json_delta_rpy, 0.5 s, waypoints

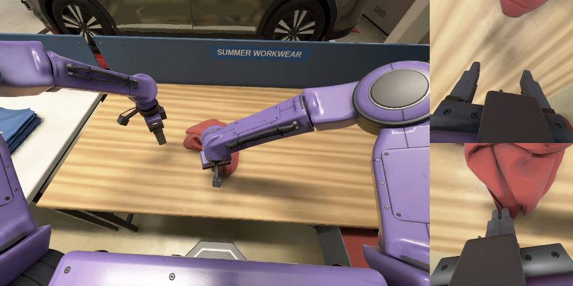R 425 19 892, 17 3 -99, 26 -96 2, 4. L 529 241 948, 0 0 -100, -87 -50 0, 70. Base. Head 3 54. Camera 123 4 1470, 58 3 -81, 5 -100 0

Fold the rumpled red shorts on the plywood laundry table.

{"right": {"position": {"x": -11.0, "y": -11.7, "z": 10.5}, "rotation": {"roll": 0.5, "pitch": 1.7, "yaw": 6.6}, "grip": 0.01}, "left": {"position": {"x": 28.7, "y": -2.8, "z": -5.9}, "rotation": {"roll": 0.1, "pitch": -0.2, "yaw": -12.0}}, "base": {"forward": -0.4, "left": 0.0, "turn_left": -0.1}, "head": {"pan": -0.5, "tilt": 0.0}}
